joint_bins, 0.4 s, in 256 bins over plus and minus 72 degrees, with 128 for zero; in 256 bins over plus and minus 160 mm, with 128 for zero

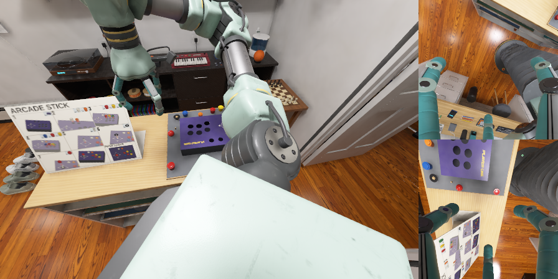R joints 114 59 -84 119 -116 135 91, 378 -288 347, 1 1 -100, -23 97 1, 98, tips 0 -61 147, 47 27 147, -47 27 147. L joints 133 40 -94 98 -106 139 -80, 402 207 473, 0 0 -100, 0 -100 0, 142, tips 0 82 147, 71 -41 147, -71 -41 147. Torso joints 398. Base. Head -62 52. Camera 60 -68 606, 28 -55 -79, -89 -46 0

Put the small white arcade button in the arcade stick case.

126 154 118 135 119 123 94 118 128 136 128 118 122 120 138 122 120 128 128 128 128 128 128 128 255 128 128 128 128 128 128 128 128 128 128 128 128 128 128 128
